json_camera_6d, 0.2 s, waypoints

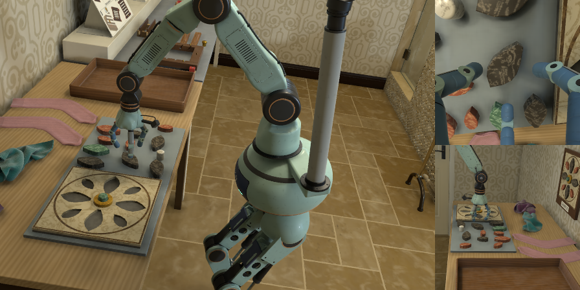R -299 8 1510, -12 84 53, -71 30 -64, 69, tips 0 -43 146, 37 21 146, -37 21 146. Base. Camera 921, 12 -84 -53
{"arm": {"position": [-0.299, 0.008, 1.510], "rotation": [0.699, 0.448, -0.558, -0.705, 0.300, -0.642], "gripper": 0.069, "thumb": [0.000, -0.043, 0.146], "index": [0.037, 0.021, 0.146], "middle": [-0.037, 0.021, 0.146]}, "base": [0.000, 0.000, 0.000]}

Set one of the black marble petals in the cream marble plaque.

{"arm": {"position": [-0.299, 0.009, 1.516], "rotation": [0.666, 0.467, -0.581, -0.736, 0.284, -0.615], "gripper": 0.070, "thumb": [0.000, -0.043, 0.146], "index": [0.037, 0.021, 0.146], "middle": [-0.037, 0.022, 0.146]}, "base": [0.000, 0.000, 0.000]}
